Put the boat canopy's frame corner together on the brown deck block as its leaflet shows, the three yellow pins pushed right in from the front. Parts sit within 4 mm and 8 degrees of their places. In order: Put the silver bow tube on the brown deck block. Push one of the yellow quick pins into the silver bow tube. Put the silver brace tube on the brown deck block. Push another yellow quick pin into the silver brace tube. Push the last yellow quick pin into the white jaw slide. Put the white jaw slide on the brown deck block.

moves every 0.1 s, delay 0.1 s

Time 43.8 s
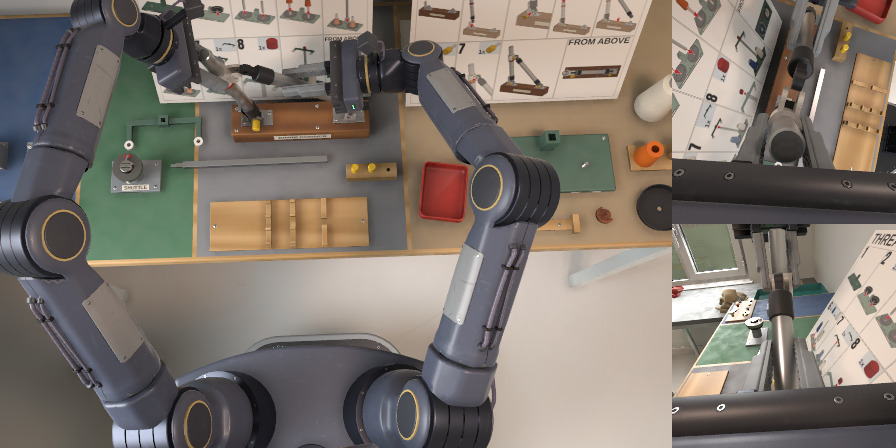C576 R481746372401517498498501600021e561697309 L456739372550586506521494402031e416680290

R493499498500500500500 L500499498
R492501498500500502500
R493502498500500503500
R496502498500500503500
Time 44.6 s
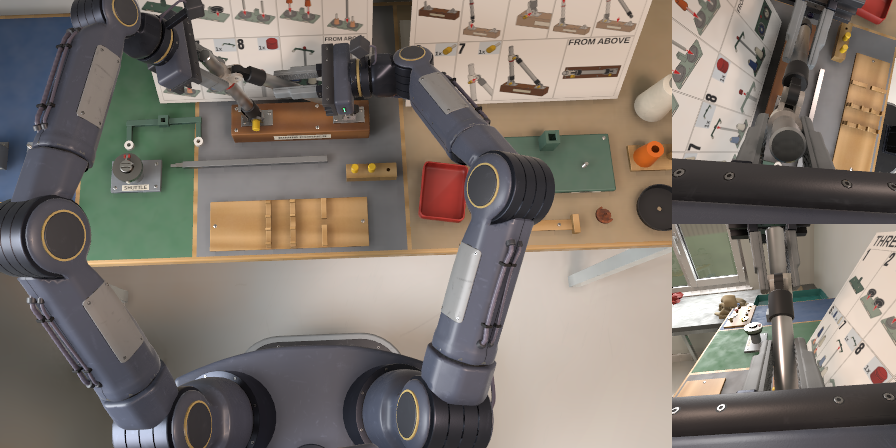C576 R477747372401513498498501600021e560700310 L456739372550586506521494402031e416680290

R500500499501499501500
hold
R500500500501499502500
R499498499
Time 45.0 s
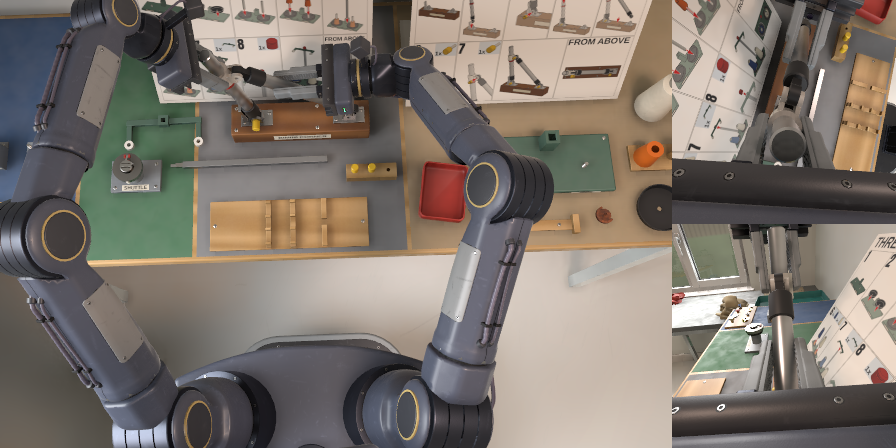C576 R477748372401512497497501600021e560701310 L456739372550586506521494402031e416680290

R498499499500500502500
R497500498500501502500
R498503499500501502500
R500503499500500502500
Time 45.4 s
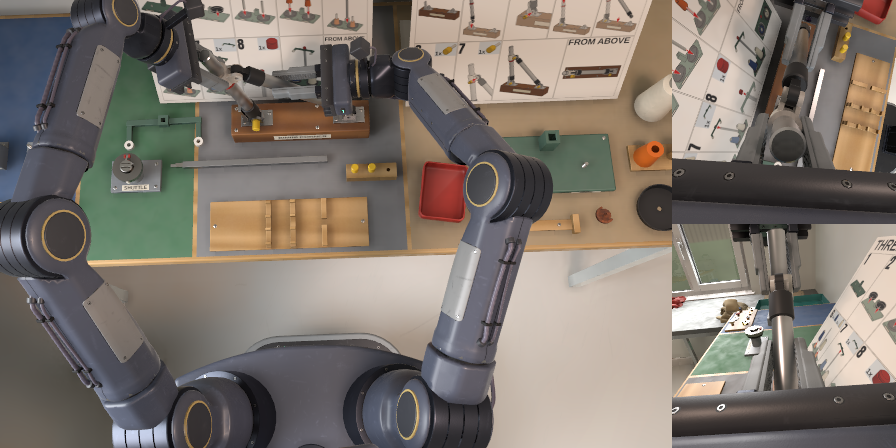C576 R476748372400509498498501600021e560702311 L456739372550586506521494402031e416680290

R501504499
R502503498
R501501498
hold
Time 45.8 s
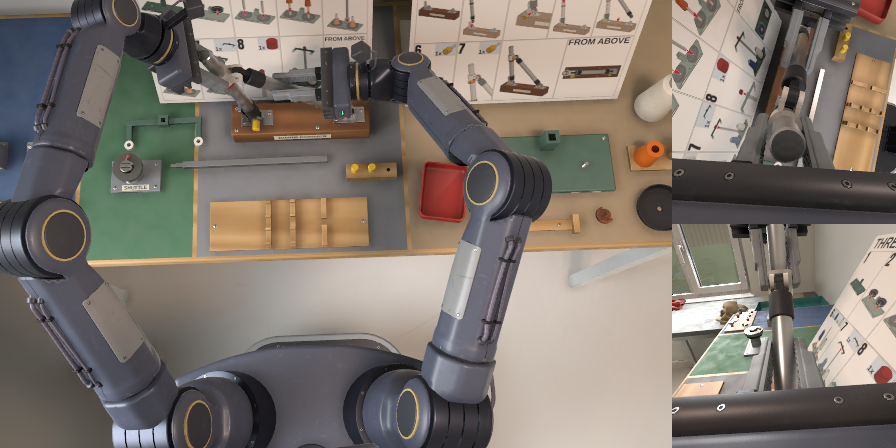C576 R476750372400507498498501600021e560704312 L456739372550586506521494402031e416680290

hold
R501499499500500500517
hold
hold
hold
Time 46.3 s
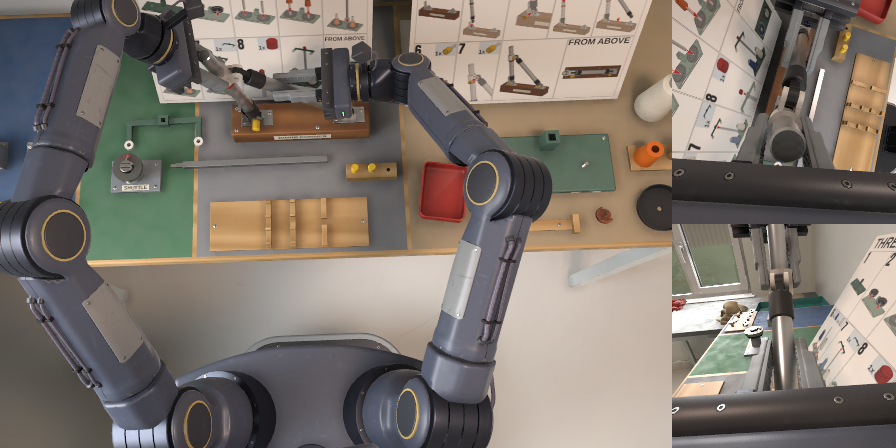C576 R476750372400507498498501600029e561704312 L456739372550586506521494402031e416680290

R500500499
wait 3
R504497499
R509496499
R518494498
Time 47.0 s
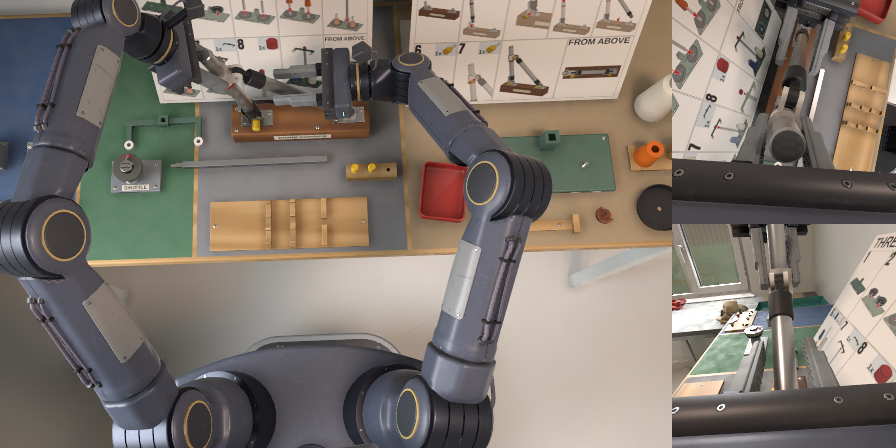C576 R476750372400507498498501600038e561704312 L456739372550586506521494402031e416680290

R525495496500501499490
R533499492500502496500
R538506486500502493500
R540514480499503490500
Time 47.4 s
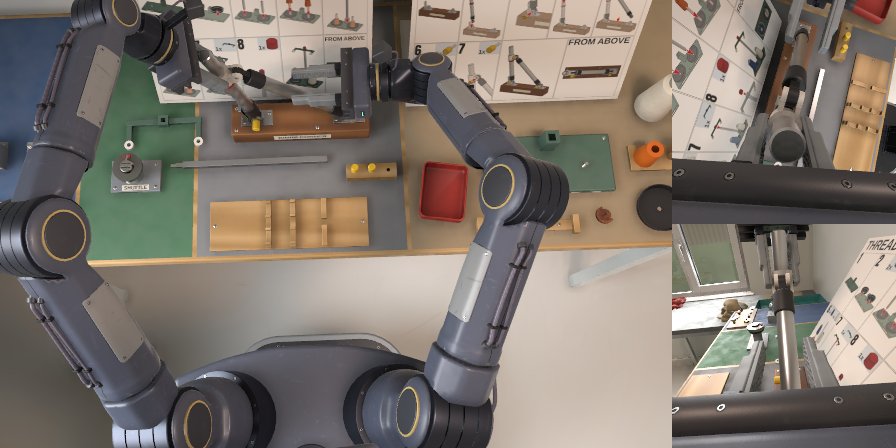C576 R486748371400510499499501600038e566700308 L456739372550586506521494402031e416680290

R541521476499503487500
R541524474499504486500
R543526472499504486500
R542526472500504486500
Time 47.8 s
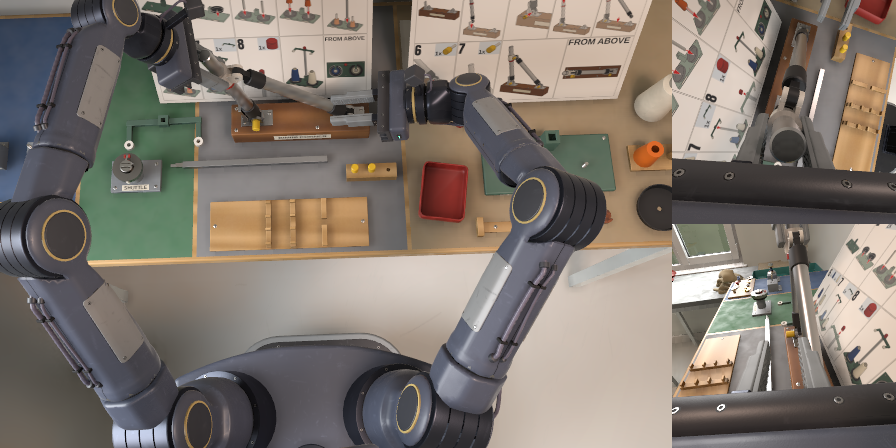C576 R503756362404526504505502600028e573691300 L456739372550586506521494402031e416680290

R541526473500504486500 L501499498501500501500
R540525474499504486500
R537523476499503487500 L501498497501501501500
R529518481500502490500 L501499498501501501500
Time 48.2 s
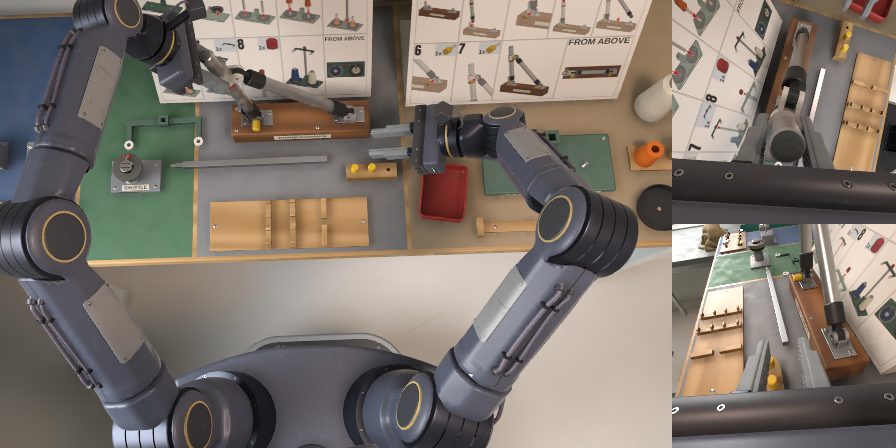C576 R521767351411544510511501599028e578684291 L456738371549587506521495402031e416679290

R522513485500502493500
R512507491500501496500 L500499498501500501500
hold
R501500499500500499500
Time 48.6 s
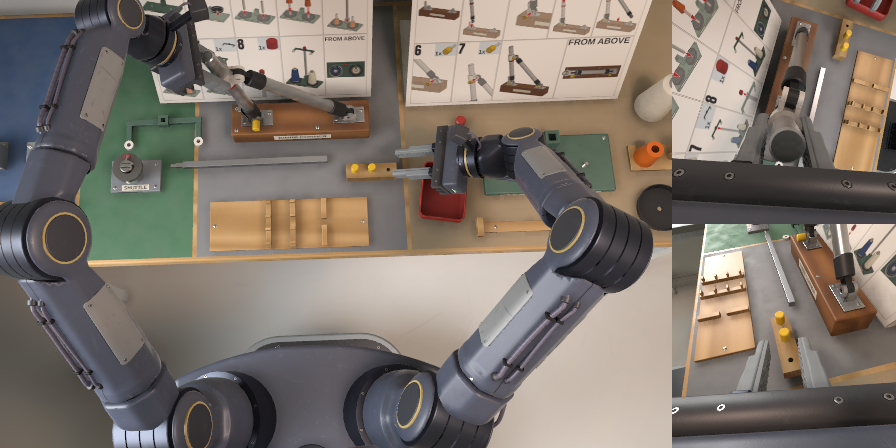C576 R530773345416554512514500599028e580681287 L457738371548587507521496402031e416679290

hold
hold
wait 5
R495502500
R489506500
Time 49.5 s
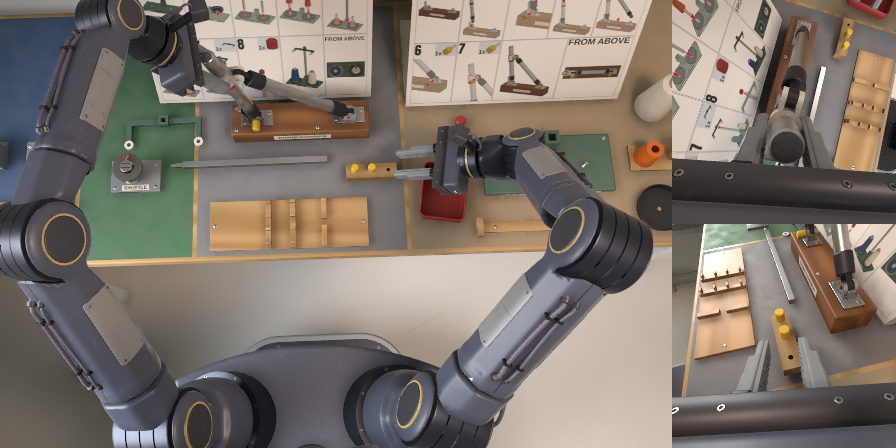C576 R530773345417554512514500599028e579681288 L456738371548588507521497402031e416679289

R480511501
R475515503
R476516503
R483514502
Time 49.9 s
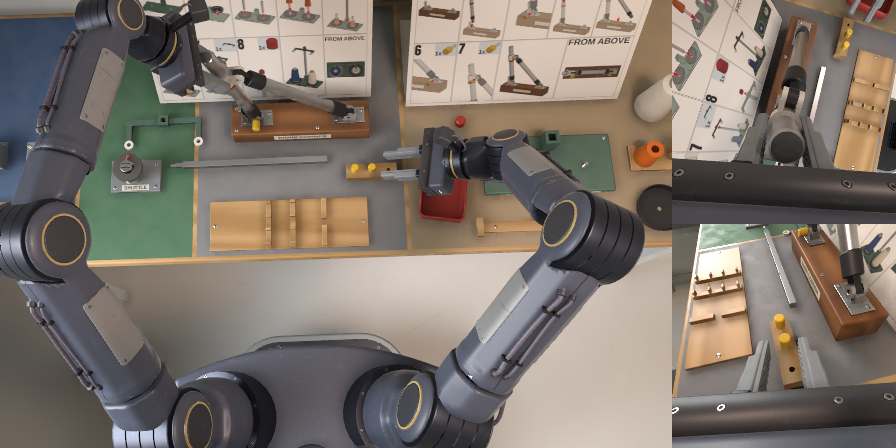C576 R523778346417554512514500599028e578684291 L456738371548588507521497402031e416679289

R489510500 L500499499
R494506499
hold
hold
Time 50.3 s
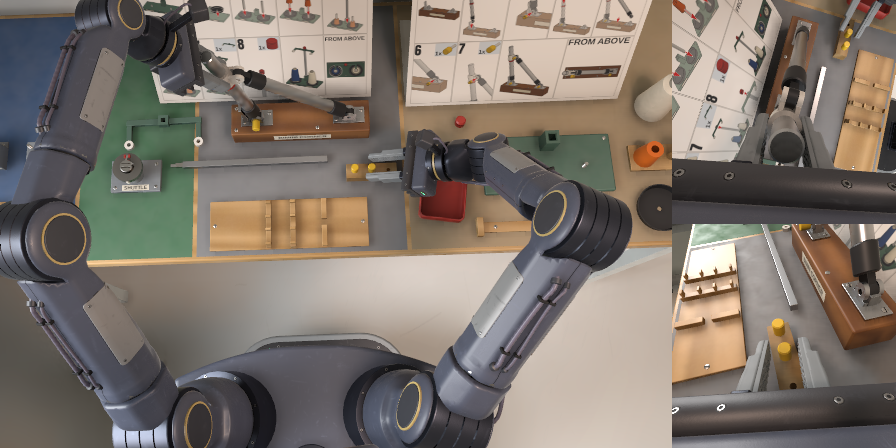C576 R518783347417554512514500599028e577687295 L456738371548588507521497402031e416679289

R500499500500500500472
hold
hold
hold
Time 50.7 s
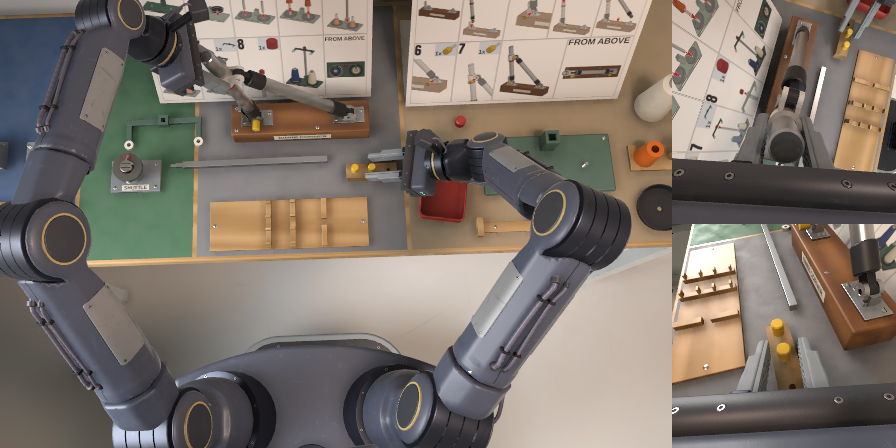C576 R518783347417554512514500599028e577687295 L456738371548588507521497402031e416679289

hold
hold
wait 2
R500495499
R500489499
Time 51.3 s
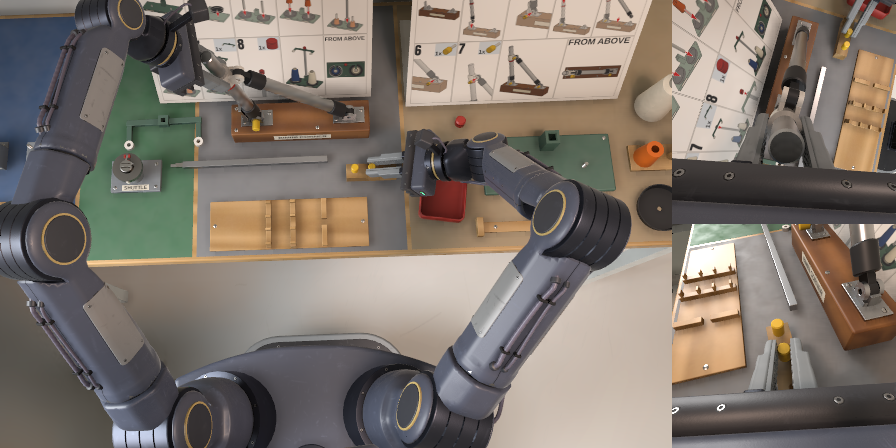C576 R518783347417554512514500599013e577687295 L456738371548588507521497402031e416679289

R500480499
R500472499
R499472499504499497500
R498477500510497494500
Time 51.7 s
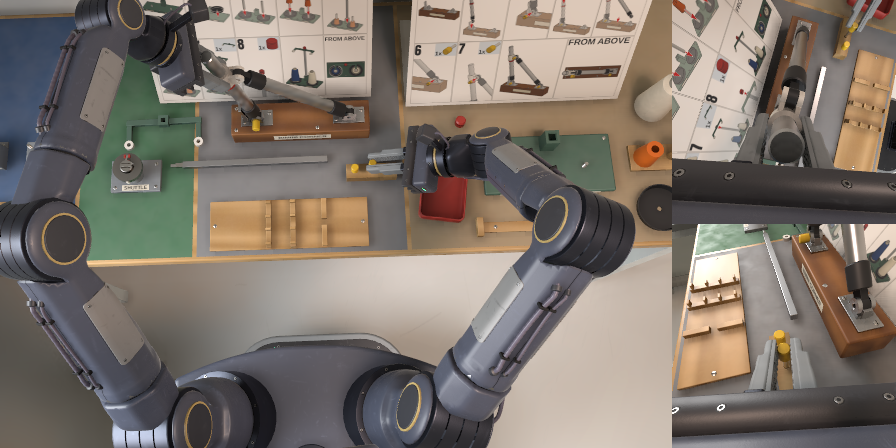C576 R518776347417554512514500599013e576683291 L456738371548588507521497402031e416679289

R496486502516494490500
R496493503521491487500
R495498504524489483500
R496502504526488480500
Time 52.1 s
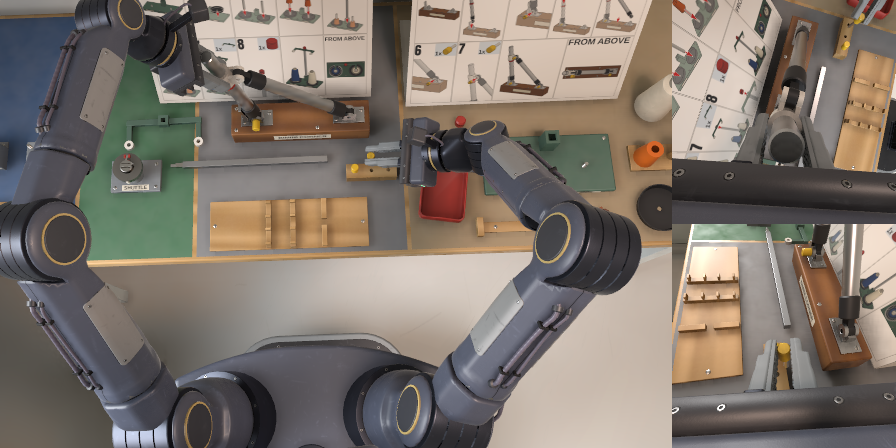C576 R517769348423562518505478597013e574675285 L456738371548588507521497402031e416679289

R495504504525487480500
R495504504524485479500
R495504504523484477500
R495503503522484476500
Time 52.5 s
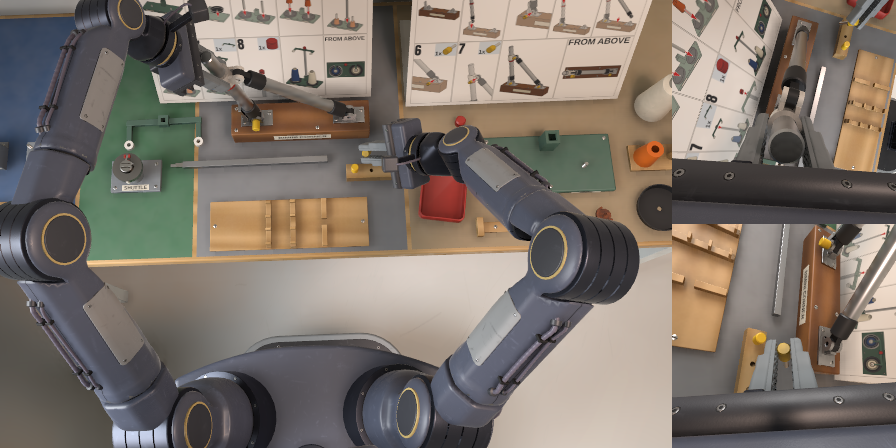C576 R515771350438573529477448582013e570671282 L456738371548588507521497402031e416679289

R495503503520484476500
R496503504519483475500
R496504504517482474500
R495504504515482473500
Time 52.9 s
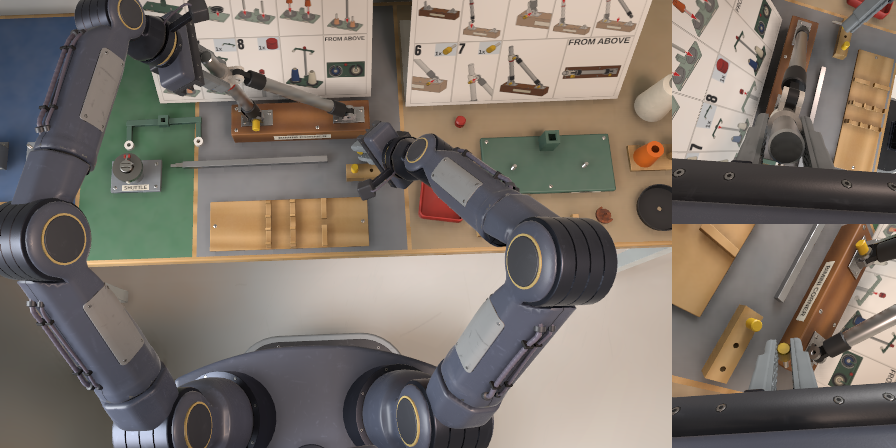C576 R513772352457581540440442555013e562667280 L456738371548588507521497402031e416679289

R495504504513482473500
R496504504512482473500
R496504503510482473500 L500499499
R495503504509483473500
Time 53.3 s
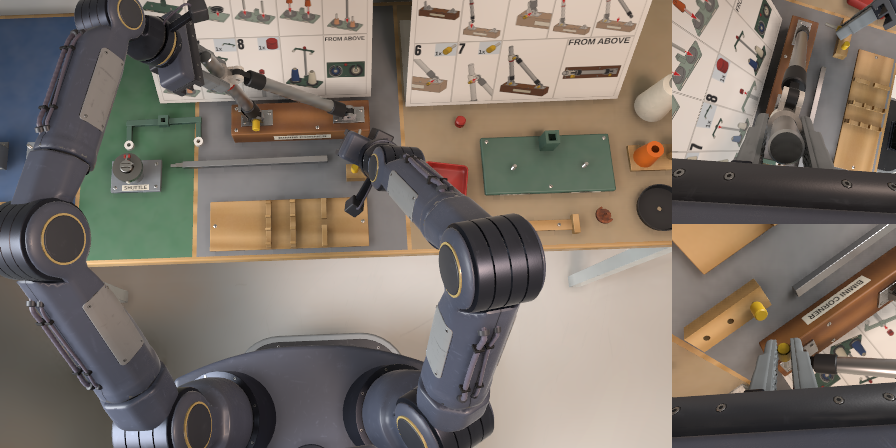C576 R511774354478585548410463524013e541664279 L456738371548588507521497402031e416679289

R496504505507485476500
R497506505505488481500
R499508505503492488500
R499508504501496494500
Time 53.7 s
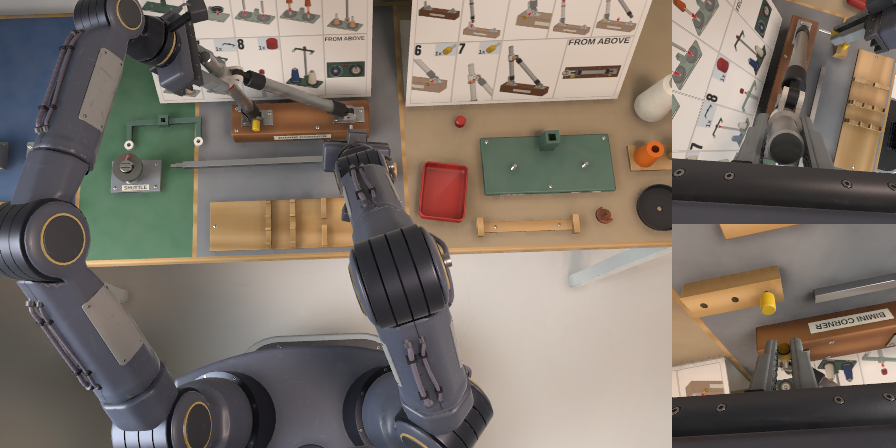C576 R509776356496585553400494501013e518666276 L456738371548588507521497402031e416679289

R500505503500499498500
R501502501
hold
R500500499
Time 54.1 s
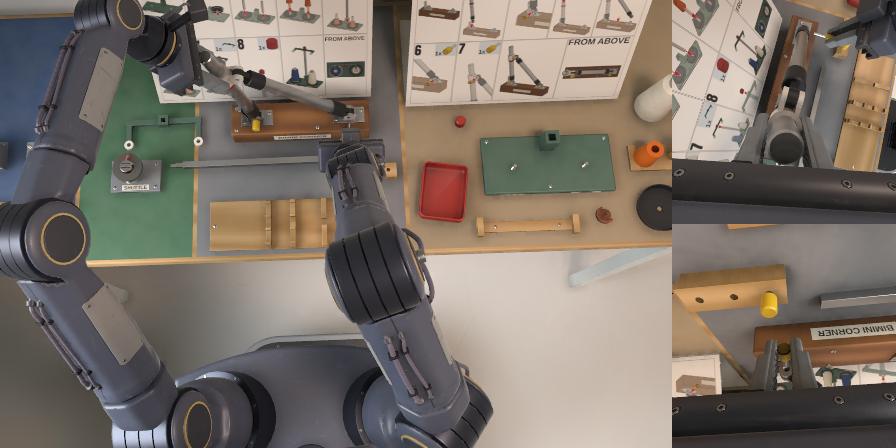C576 R509779358499584554400500497013e514668277 L456738371548588507521497402031e416679289

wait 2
R501499500
R501499502
R500499505
R500499507
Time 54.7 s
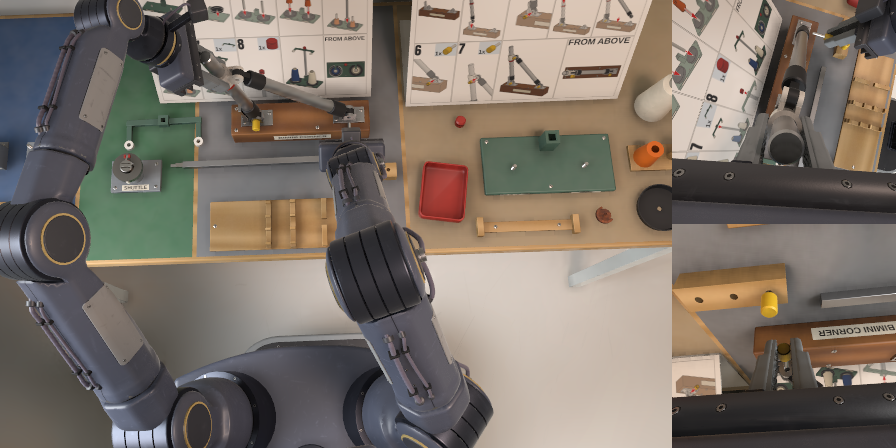C576 R509779358499584554400500498013e514668278 L456738371548588507521497402031e416679289

R500499508
R501500509
R501500511
R500499512500500500500
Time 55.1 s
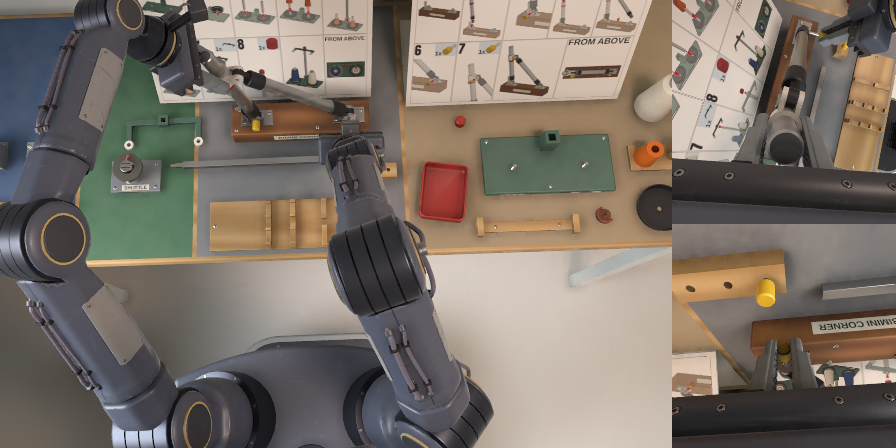C576 R509779362499584554400500498013e514669280 L456738371548588507521497402031e416679289

R500499512
R500499511
R500499507
R500499503
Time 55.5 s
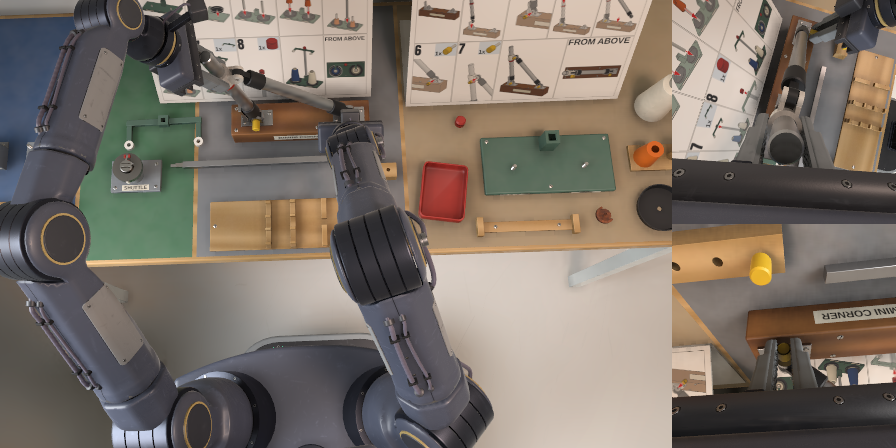C576 R509779367499585553400500498013e515671283 L456738371548588507521497402031e416679289

hold
hold
hold
R500499500501500500513
hold
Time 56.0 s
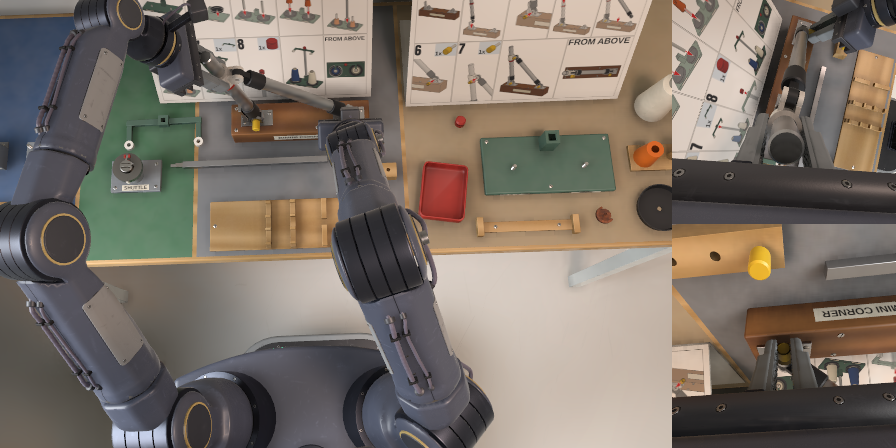C576 R509779368499585553400500498013e515672284 L456738371548588507521497402031e416679289

hold
hold
hold
hold
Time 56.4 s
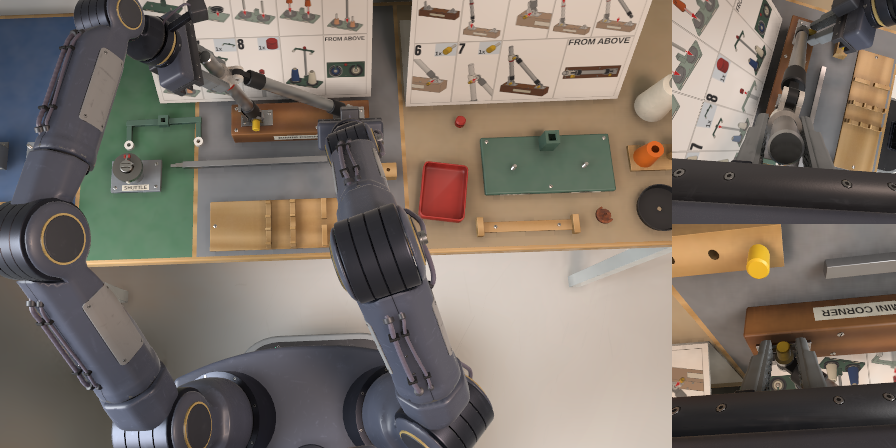C576 R509779368499584554400500498026e515672283 L456738371548588507521497402031e416679289

R501499498
hold
hold
hold
R501496496
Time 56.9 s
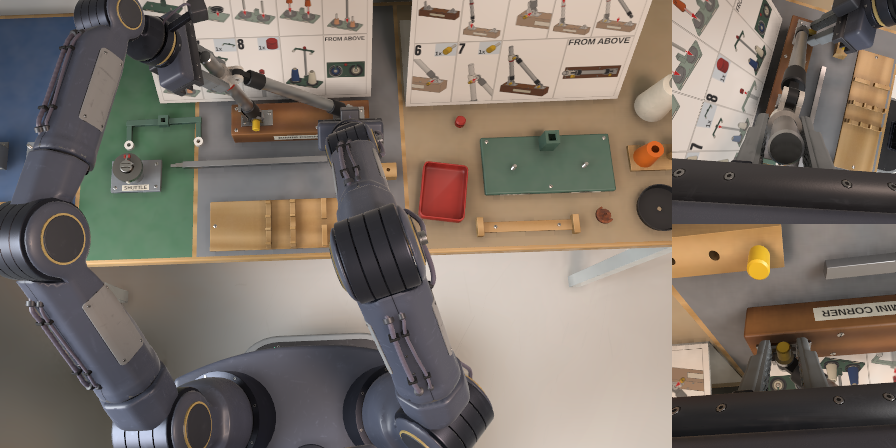C576 R509779368499584554400500498026e515672283 L456738371548588507521497402031e416679289

R501493493500500501503
R501490488499502504500
R502489485498505508500
R504489484497509514500
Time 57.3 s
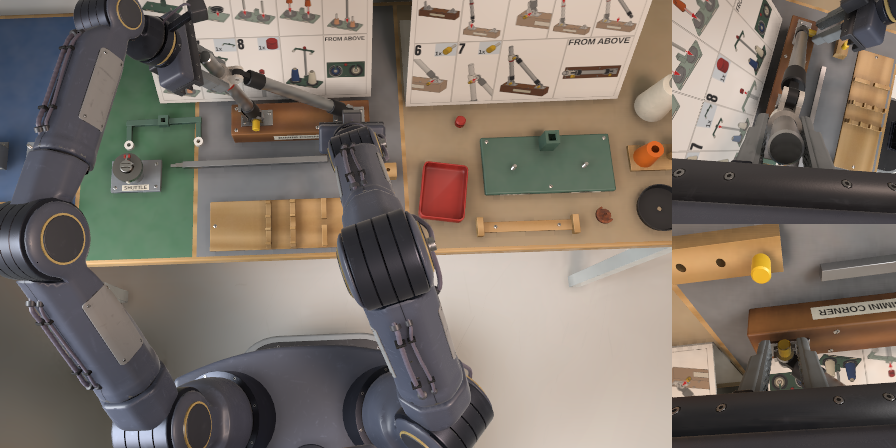C576 R509776364497585553400496500026e517669281 L456738371548587507521497402031e416679289

R507493485495513520500
R508496487492517525500
R508498489490520529500
R508499489489520530500
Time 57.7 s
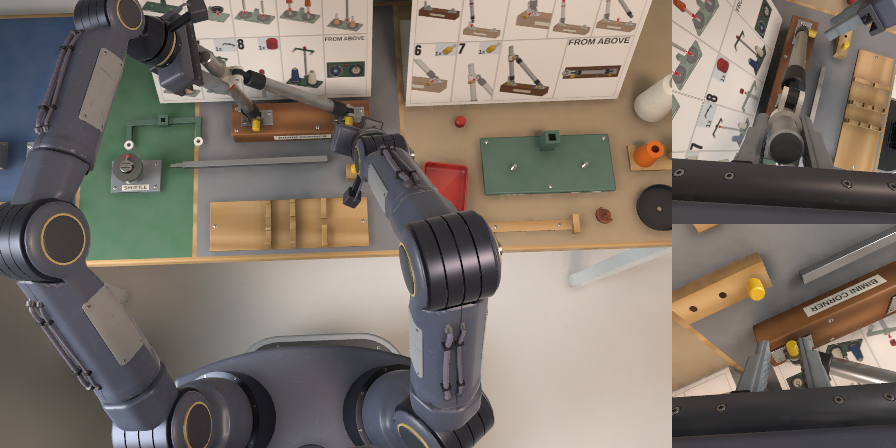C576 R511774359481586548408468521029e533665280 L456738371548587507521497402031e416679289

R508498490488519528500
R509498489485519528500
R507498489483518527500
R508499490482518526500
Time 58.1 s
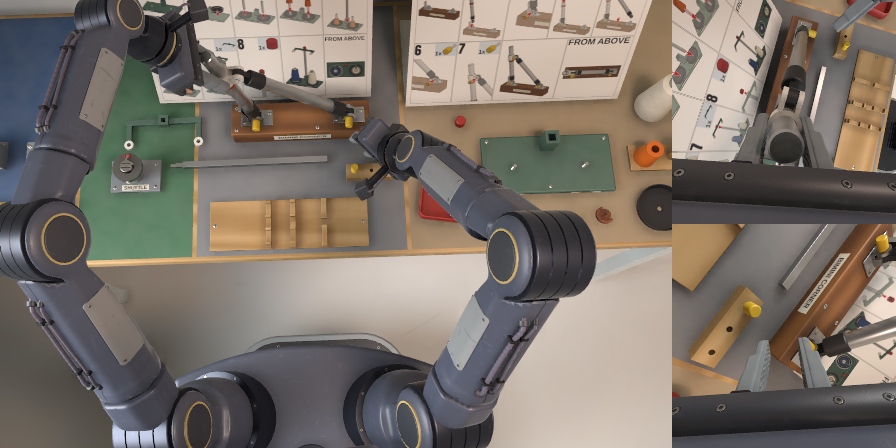C576 R514774355459582540437443553029e558667282 L456738371548588507521497402031e416679289

R508499490480518526500
R508500489478517525500
R507499489477516524500e513510506
R507499489476515522500e509510508
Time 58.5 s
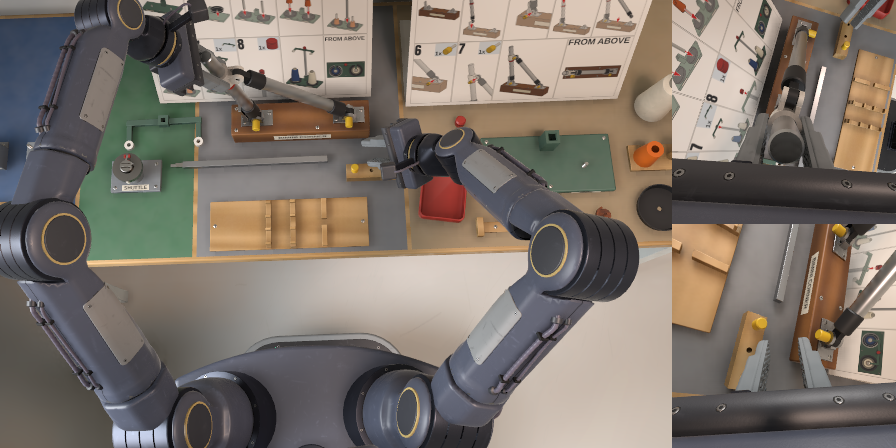C576 R518773350437572528480450584029e572673283 L456738371548588507521497402031e416679289

R508500489474514521500
R508500490473513520500
R507499490474511519500
R505499492479508514500
